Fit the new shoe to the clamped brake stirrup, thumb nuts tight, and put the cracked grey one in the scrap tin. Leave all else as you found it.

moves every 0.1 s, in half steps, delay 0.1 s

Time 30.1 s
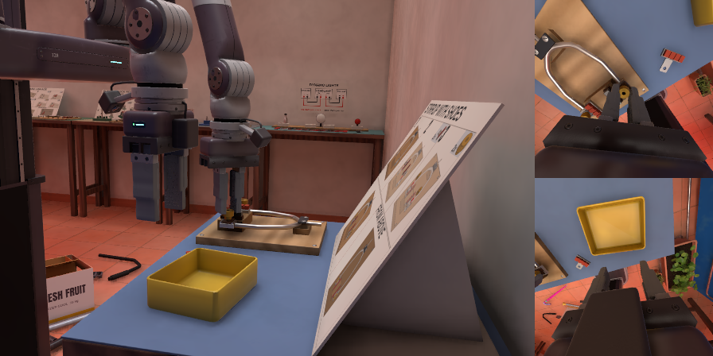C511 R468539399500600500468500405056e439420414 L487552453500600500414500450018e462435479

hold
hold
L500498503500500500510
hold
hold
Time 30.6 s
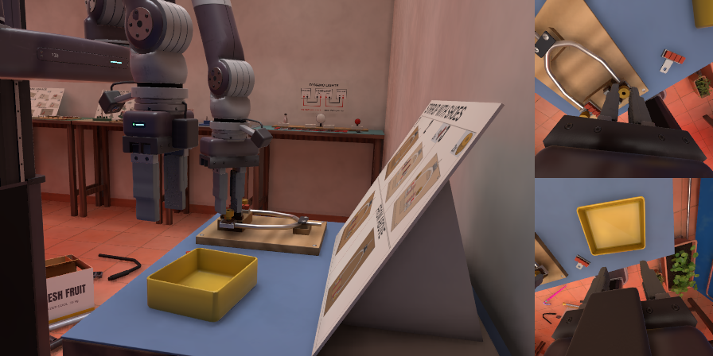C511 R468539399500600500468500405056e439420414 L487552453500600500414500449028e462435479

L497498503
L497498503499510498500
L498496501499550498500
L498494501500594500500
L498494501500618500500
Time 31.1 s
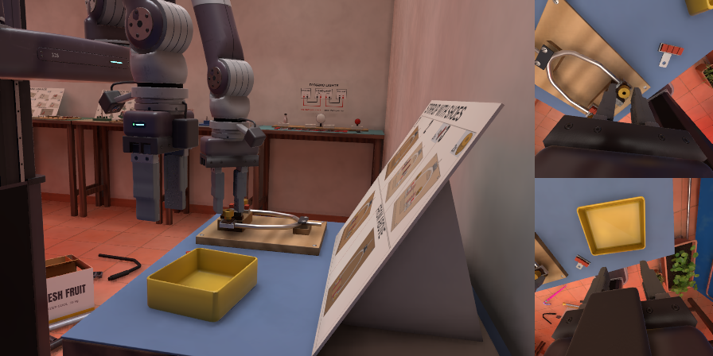C511 R468539399500600500468500405056e439420414 L487551453500600500402500481028e461434479

L498496501498622501500
L498498504498622501500
L498498504500622500500
L498498501500622500500
L498498501500624500500
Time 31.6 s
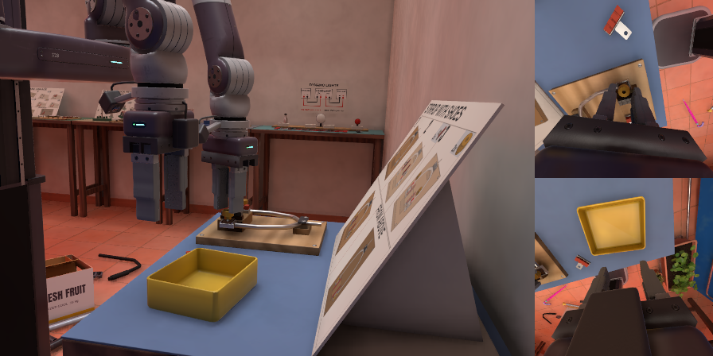C511 R468539399500600500468500405056e439420414 L487551453500600500440500580028e461434479

L498500501500624500500
L498498504500622500500
L498498504498622501500
L498498501498622501500
L498500501500622500500
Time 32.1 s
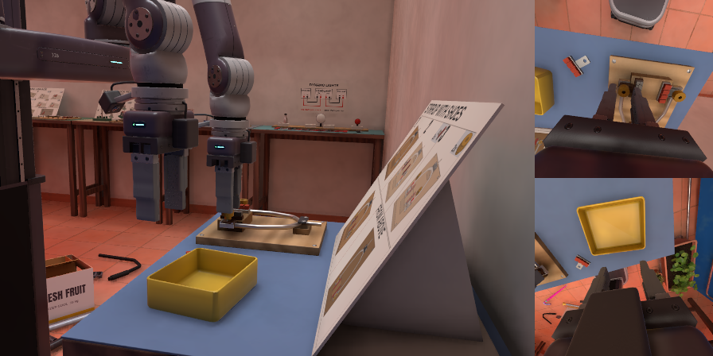C511 R468539399500600500468500405056e439420414 L487551453500600499546501589028e461434480

L498498501500624500500
L497498503500622500500
L500498503500622500500
L500498503500622500500
L500498503500624500500
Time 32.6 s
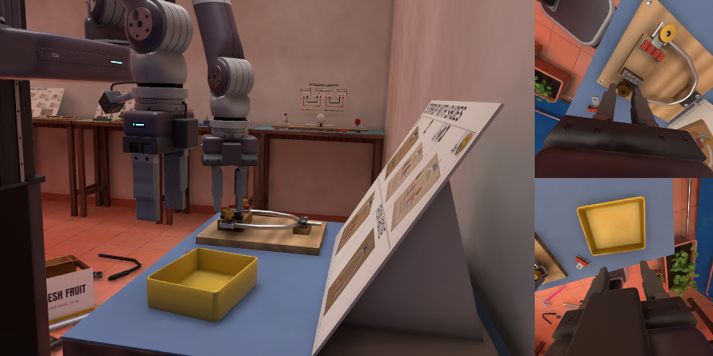C511 R468539399500600500468500405056e439420414 L487551453500600500600500498028e461434480

L497498503498624501500
L497498503498622501500
L498498501499622498500
L500500503499622498500
L498500501500622500500
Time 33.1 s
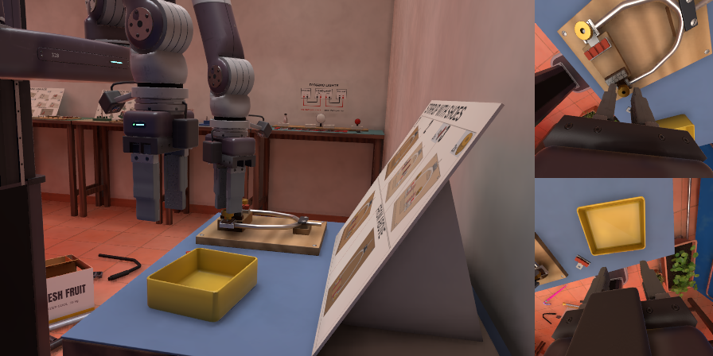C511 R468539399500600500468500405056e439420414 L487551453500600500542500409028e461434480

L498500501500622500500
L498500501498622501500
L498502504498616501500
L500500503499572498500
L500498503499528498500
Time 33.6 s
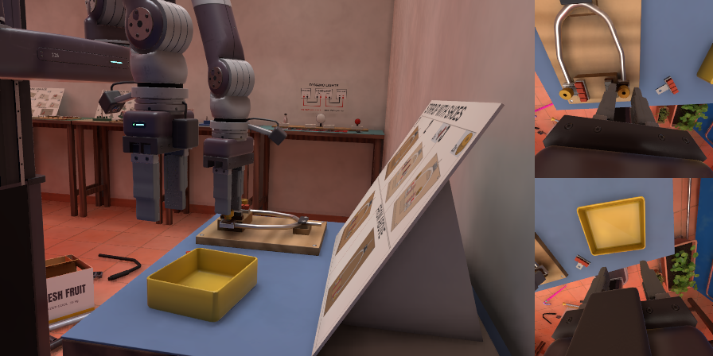C511 R468539399500600500468500405056e439420414 L487552453500600500448500414028e461435479

L498498501
hold
hold
L497500503
L497502503500498500472
hold
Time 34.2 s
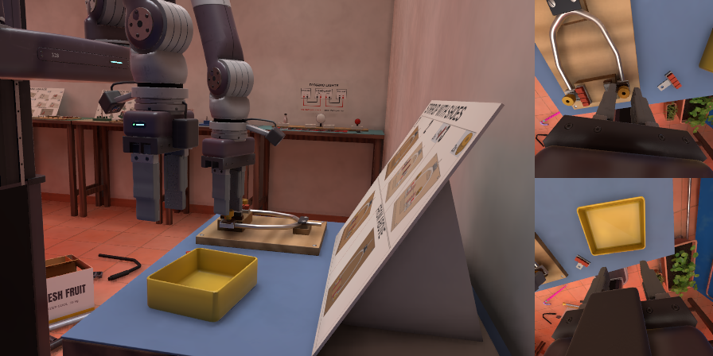C511 R468539399500600500468500405056e439420414 L487552453500600500446500416020e461435479

L498498501500500500500
hold
L498498501500492500500
L498498501500454500500
L498498501500412500500
L498498501500390500500
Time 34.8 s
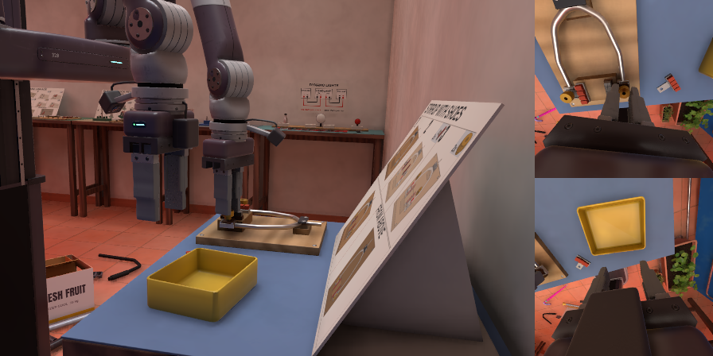C511 R468539399500600500468500405056e439420414 L487552453500600500466500406020e461435479

L500498503500388500500
L500498503500386500500
L500498503502386499500
L500498503502386499500
L500498503500386500500
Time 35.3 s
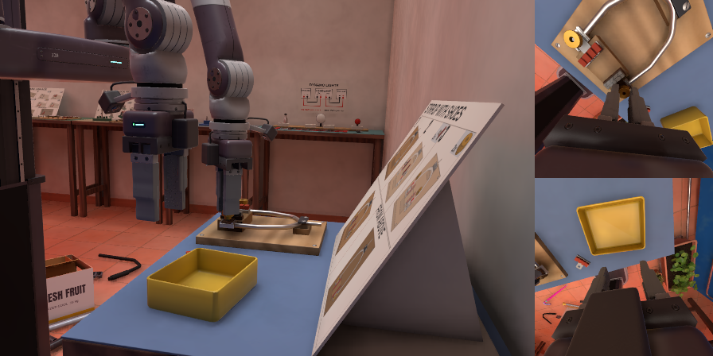C511 R468539398500600500468500405056e439420414 L487552453500600500563499423020e461435479

L498498504500386500500
L498498504501386502500
L498498504501386502500
L498498504500386500500
L498498504500386500500
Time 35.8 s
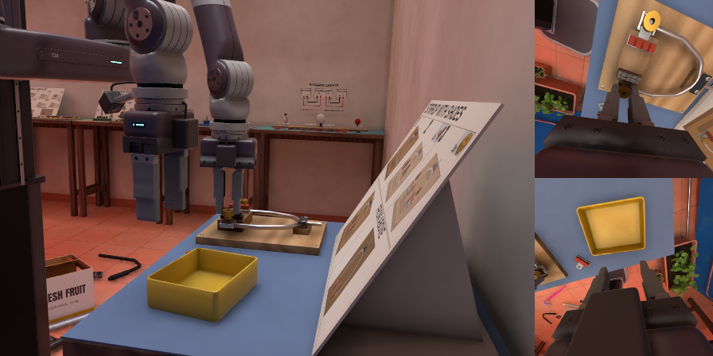C511 R468539398500600500468500405056e439420414 L487552453500600500599500515020e461435480

L497498503500386500500
L497498503500384500500
L497498503500386500500
L497498503501386502500
L497498503501386502500
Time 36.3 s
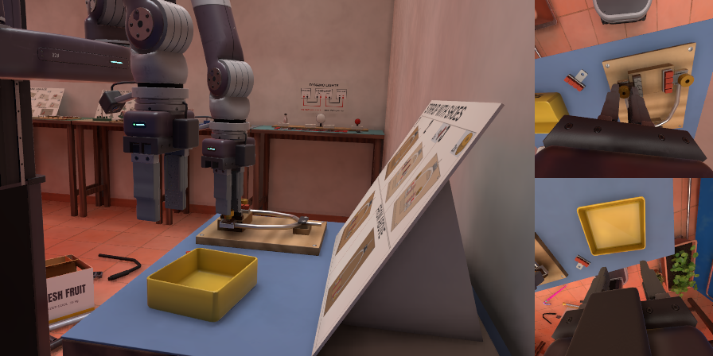C511 R468539399500600500468500405056e439420414 L487552453500600500537500593020e461435480

L497498503500386500500
L497498503502386499500
L497498503502386499500
L497498503500386500500
L497498503500386500500
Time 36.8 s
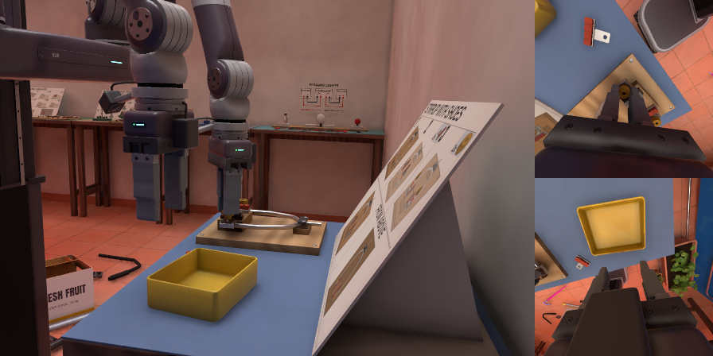C511 R468539399500600500468500405056e439420414 L487552453500600500439500579020e461435480

L497498503500386500500
L497498503500386500500
L498498501500386500500
L498498501500386500500
L498498501500394500500
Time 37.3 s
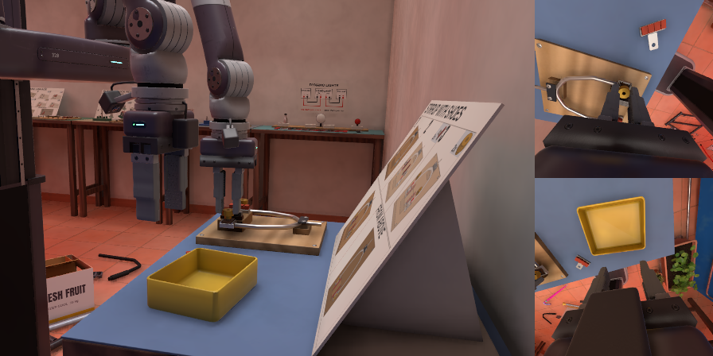C511 R468539399500600500468500405056e439420414 L487552454500600500401500487020e461435480

L498498501500432500500
L498498501500474500500
hold
L498498501500500500500
hold
L498498501500500500510
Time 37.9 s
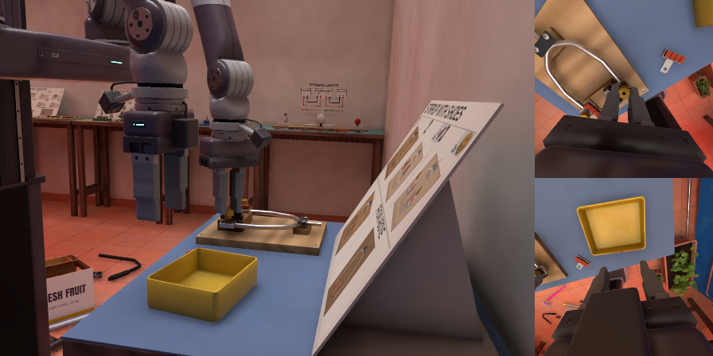C511 R468539399500600500468500405056e439420414 L487552454500600500414500449019e461435480

L498498501500500500508
hold
hold
L500498503500508500500
L498496504500550500500
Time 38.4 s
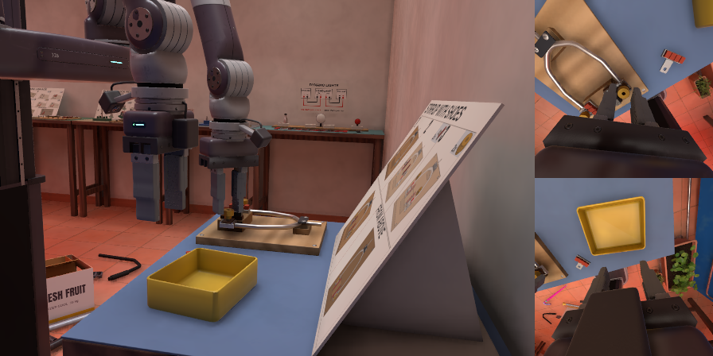C511 R468539399500600500468500405056e439420414 L487552453500600500413500451027e461435479

L497496503498594501500
L498496501498618501500
L498496501500622500500
L500496503500624500500
L498498501498622501500
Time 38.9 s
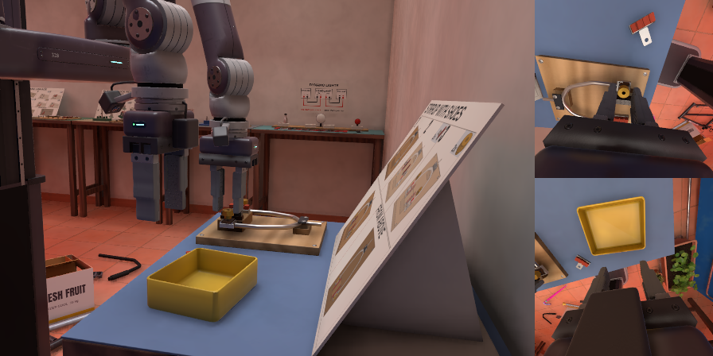C511 R468539399500600500468500405056e439420414 L487551453500600500411500546027e461435479

L498498501498622501500
L498498504498622501500
L498498504500624500500
L498500501500624500500
L498500501498622501500
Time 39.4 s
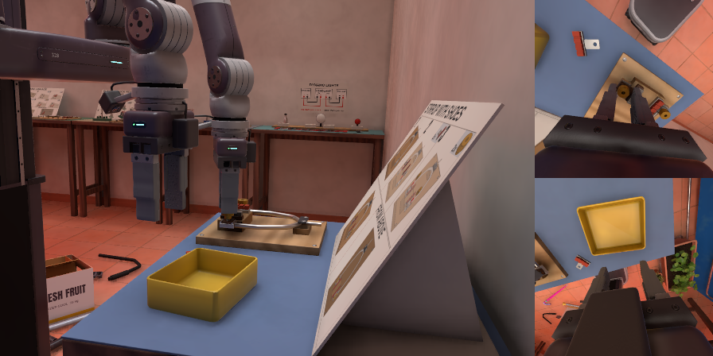C511 R468539399500600500468500405056e439420414 L487551453500600500503500600027e461435480

L498498501498622501500
L500498503500622500500
L500498503499622498500
L497498503498622501500
L497498503500622500500
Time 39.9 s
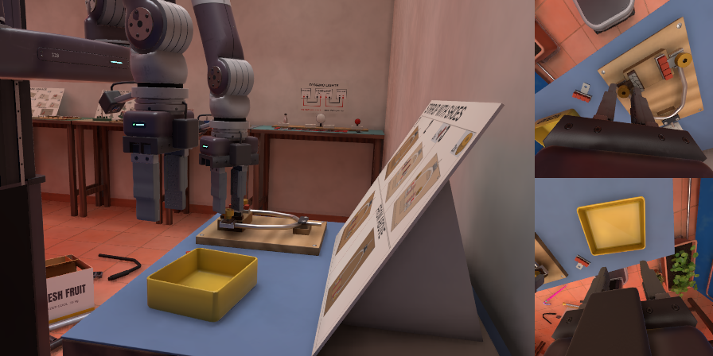C511 R468539399500600500468500405056e439420414 L487551453500600500591500542027e461435480

L498500501500624500500
L498500501500624500500
L500498503498622501500
L500498503497622500500
Re500502500 L500498503499622498500e505496496
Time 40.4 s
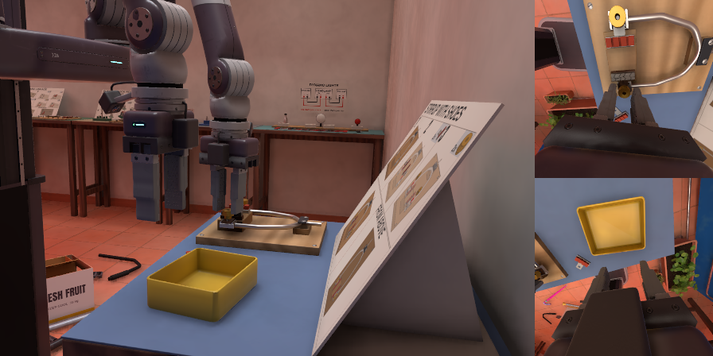C511 R468539399500600500468500405056e439420414 L487551453499600500577500437027e461435480

L498498501500622500500
L498500501500622500500
L497502503498622501500
L497500503497624500500
L500500503499614498500
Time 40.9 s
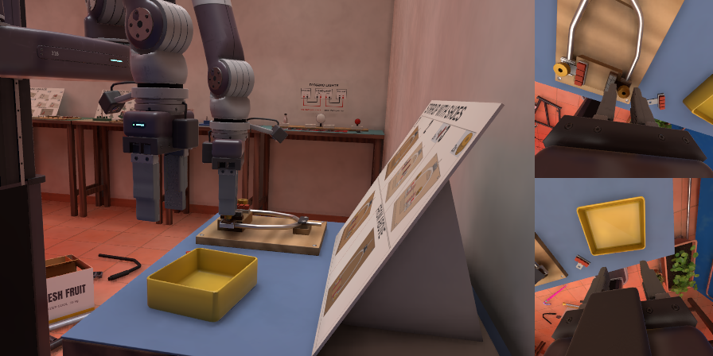C511 R468539399500600500468500405056e439420414 L487552453500600500477500403027e462435479

L500500503500572500500
L498500501500528500500
hold
hold
L498498504500500500472
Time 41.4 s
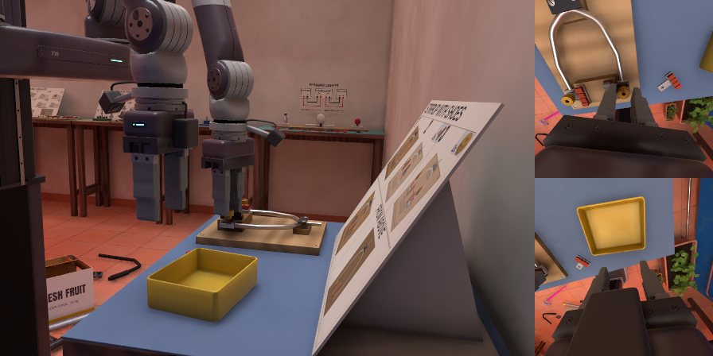C511 R468539399500600500468500405056e439420414 L487552453500600500447500415027e462435479

hold
hold
hold
L498498501500492500500
L498498501500454500500
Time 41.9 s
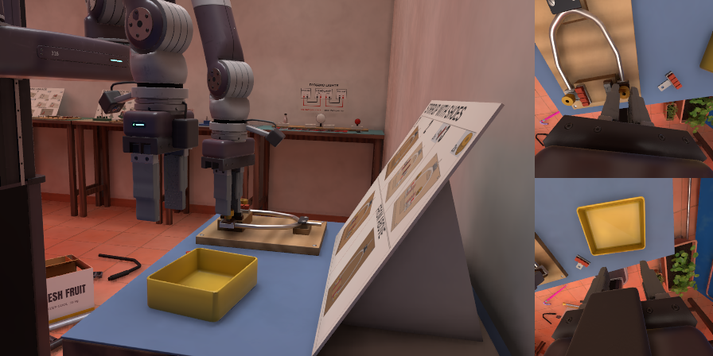C511 R468539399500600500468500405056e439420414 L487552453500600500448500414019e462435479

L498498501500412500500
L498498501500390500500
L498498501500386500500
L498498501500386500500
L498498501502386499500
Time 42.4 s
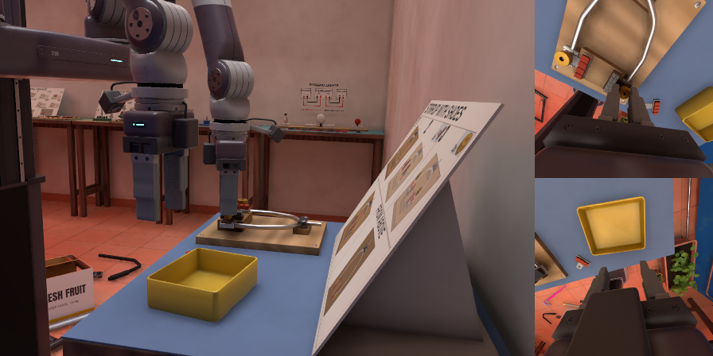C511 R468539399500600500468500405056e439420414 L487552453500600500537500407019e462435479

L500498503502388499500
L498498504500388500500
L497498503500386500500
L497498503500386500500
L497498503500386500500
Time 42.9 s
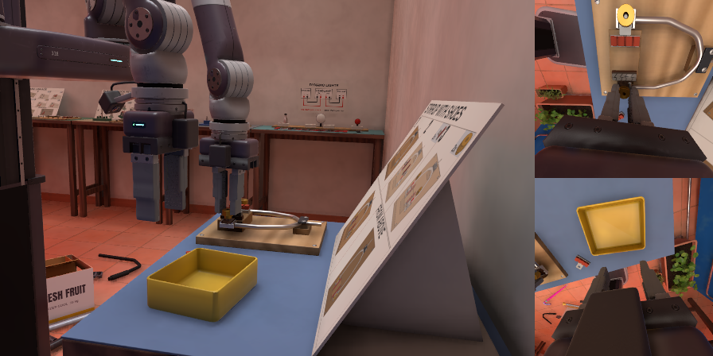C511 R468539399500600500468500405056e439420414 L487552453500600500599500484019e461435479

L497498503500386500500
L497496503500386500500
L497496503500386500500
L497496503500386500500
L497496503500386500500
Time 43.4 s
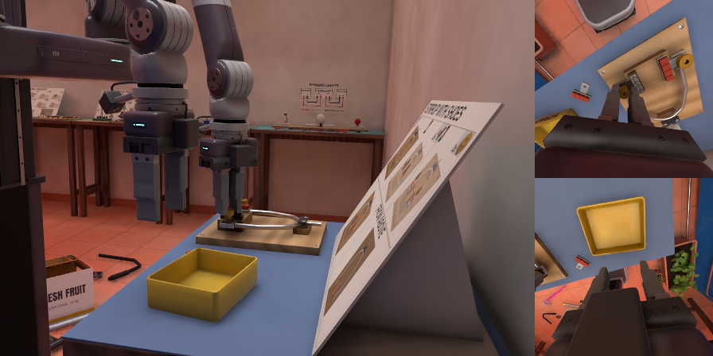C511 R468539399500600500468500405056e439420414 L487552453500600500564500577019e461435479

L497494503500386500500
L498494501500386500500
L498494501500386500500
L498494501500386500500
L500492503500386500500
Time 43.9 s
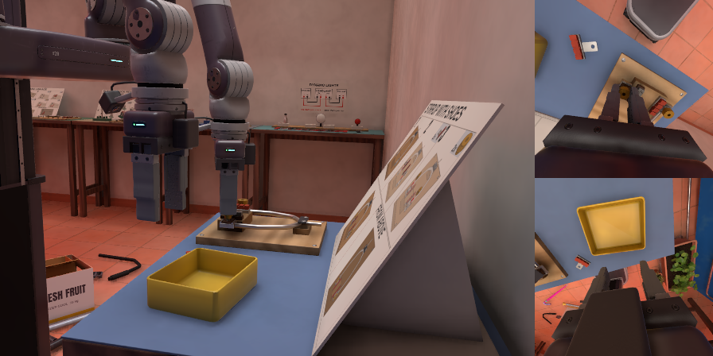C511 R468539399500600500468500405056e439420414 L487552453500600500466500594018e461435479

L498494504500386500500
L498496501500386500500
L498498501500386500500
L500498503500388500500
L500496503502386499500
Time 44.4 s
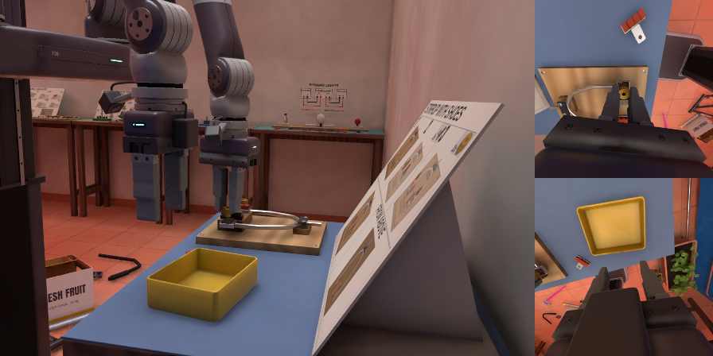C511 R468539399500600500468500405056e439420414 L487551453499600500402500519018e461434479

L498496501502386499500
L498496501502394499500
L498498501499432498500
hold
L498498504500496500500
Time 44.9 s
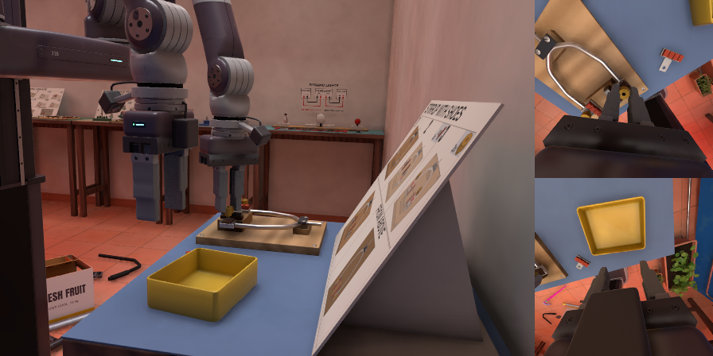C511 R468539399500600500468500405056e439420414 L487551453500600500414500450018e461434479

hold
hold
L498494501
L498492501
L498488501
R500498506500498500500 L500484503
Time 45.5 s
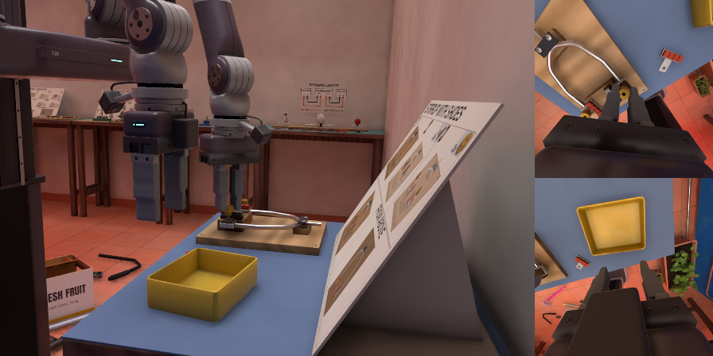C511 R468539399500600500468500405056e439420414 L487550453500600500414500450018e461433479

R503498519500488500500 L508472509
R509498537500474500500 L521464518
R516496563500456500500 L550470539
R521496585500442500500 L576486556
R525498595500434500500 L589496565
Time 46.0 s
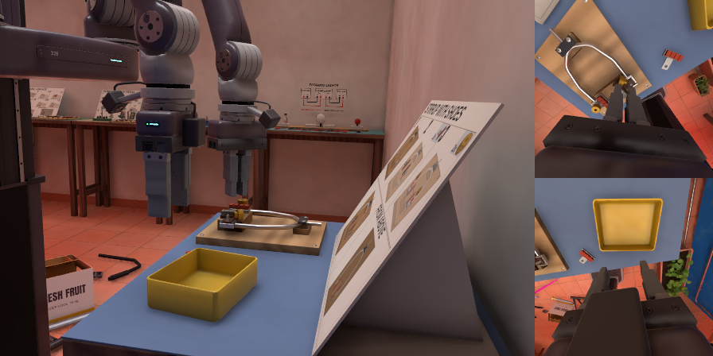C511 R470539408500600500491500400056e442420422 L494543459500600500413500450000e466429486

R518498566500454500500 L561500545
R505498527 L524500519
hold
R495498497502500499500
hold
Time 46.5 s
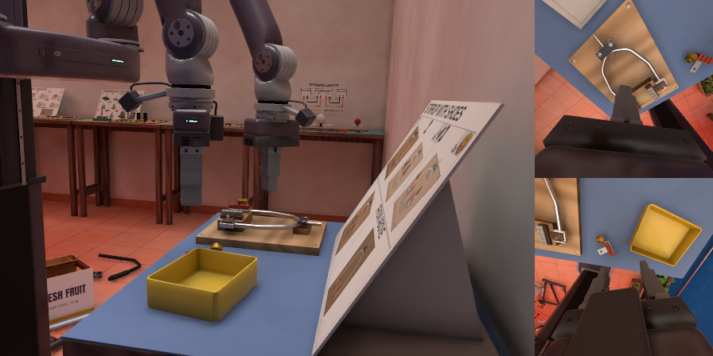C511 R474539418500600500517500401056e443420427 L505543466500600500413500450000e470431490

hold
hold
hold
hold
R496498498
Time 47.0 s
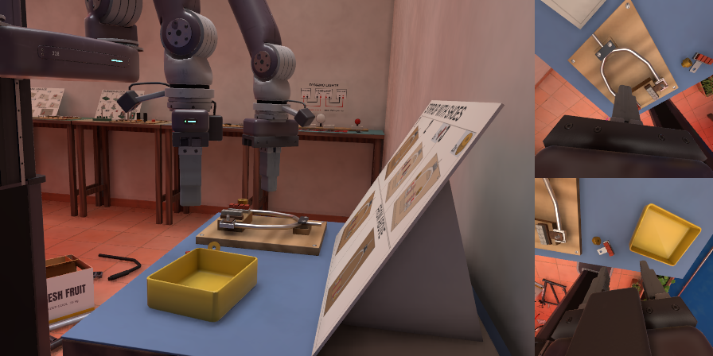C511 R474539418500600500517500401056e443420427 L505543466500600500414500450000e470431490

R489500488
R482504473 L496498498500500500532
R469508453 L487498485500506500500
R460510437 L475500469500514500500
R454512423 L458500446500522500500
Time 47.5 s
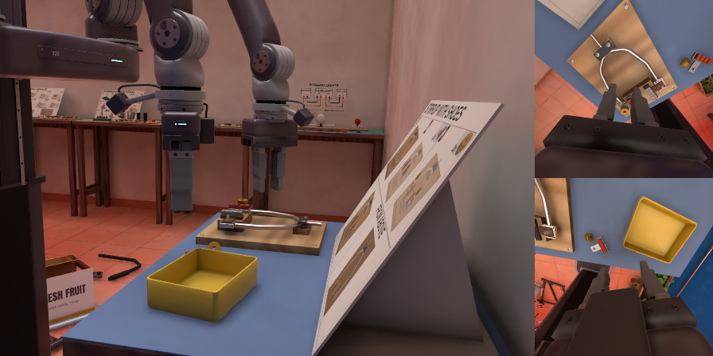C511 R469541411500600500517500401056e441420420 L503543464500600500412500452032e469431488

R451514420 L444502427500528500500
R451514423 L437502417499530498500
R456512432 L436504415499532498500
R468510451 L440508420498532501500
R478510469 L446516430498530501500
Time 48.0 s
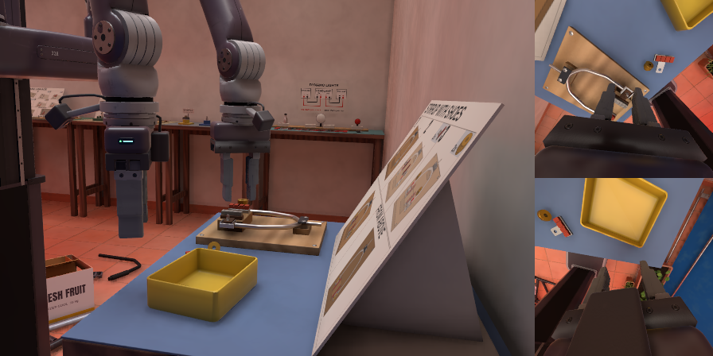C511 R458544392500600501517501401056e435423406 L489545444501600501403501477032e458434475

R490506485 L467528457498524501500
L485534483498518501500
L497524500
hold
hold
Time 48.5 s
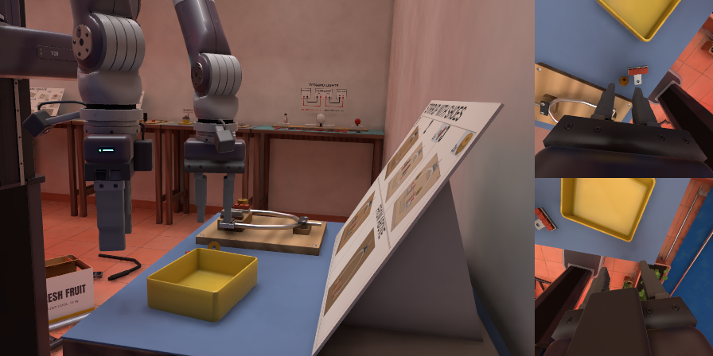C511 R456546389500600500517500401056e434424405 L483551435500600500400500493032e456441471

hold
hold
L498498501
L498504501499496498500
L497512503499490498500
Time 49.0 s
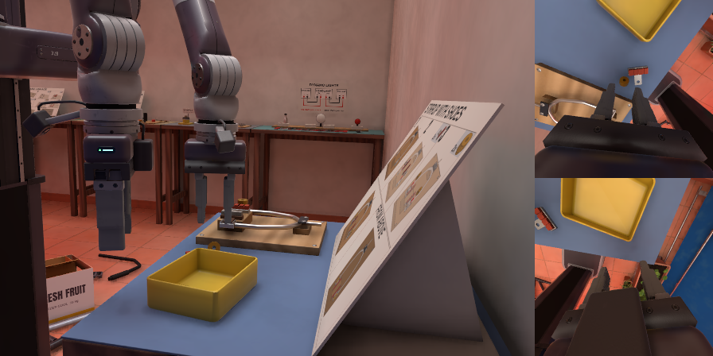C511 R456546389500600500517500401056e434424405 L483551435500600500400500492032e456441471

L497520503500490500500
L497528503
L498534504
L500534503
L498528501
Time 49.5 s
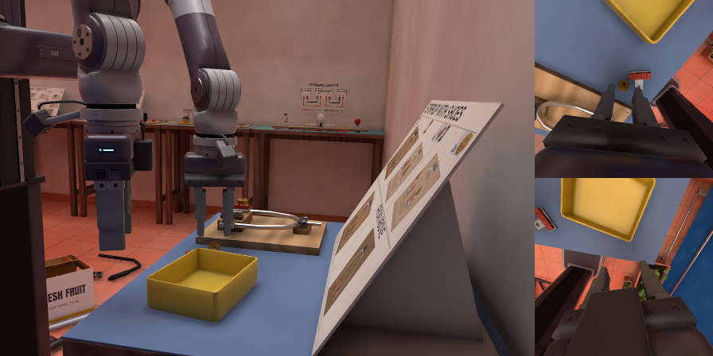C511 R456546389500600500517500401056e434424405 L483558435500600500401500487032e456448471

L497522503
L498514501
L500508503
L500502503
hold
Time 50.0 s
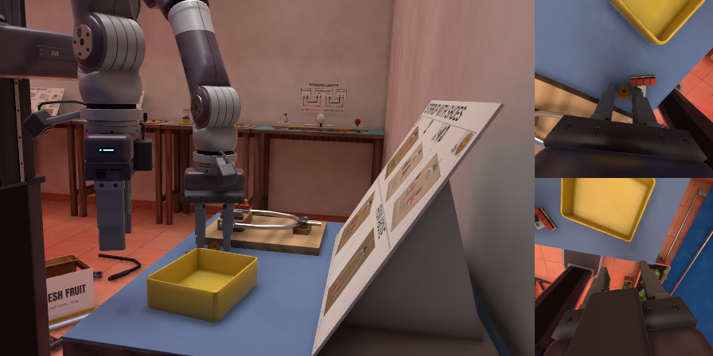C511 R456546389500600500517500401056e434424405 L483563435500600500401500487032e456452471

hold
L498498501499500498468
hold
hold
hold
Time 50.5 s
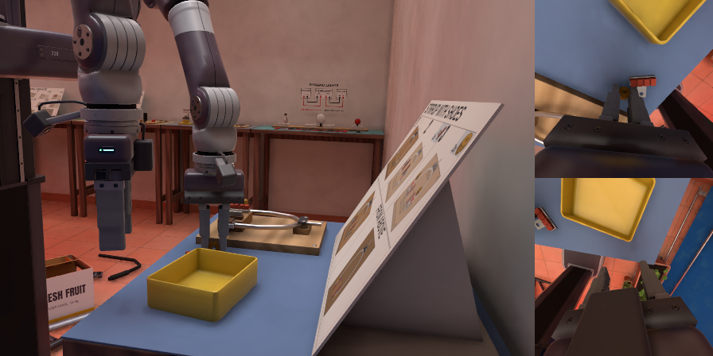C511 R456546389500600500517500401056e434424405 L483563435500600500401500487018e456452471

hold
L500494503
L500488503
L497480503
L497472503
L498462501
L500456503
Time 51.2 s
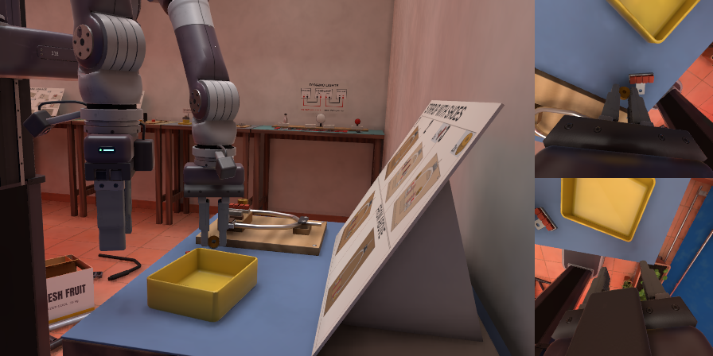C511 R456546389500600500517500401056e434424405 L483559435501600499401501487018e456446471

L500452503
L498460504
L497478503
hold
hold
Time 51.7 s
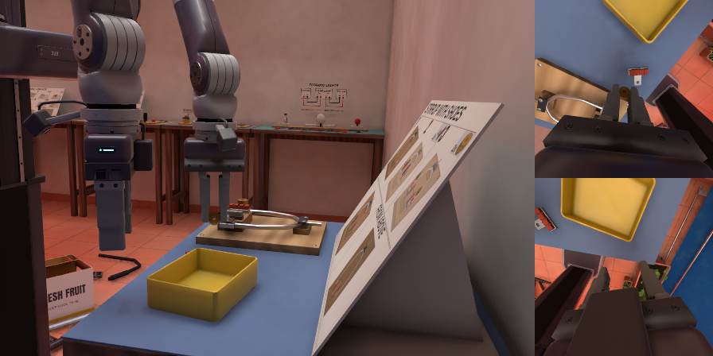C511 R456546389500600500517500401056e434424405 L482550435501600499401500487018e455440471

L500498503
L501490504
L502474506501502502500
L514468519501504502500
L534474542500506500500
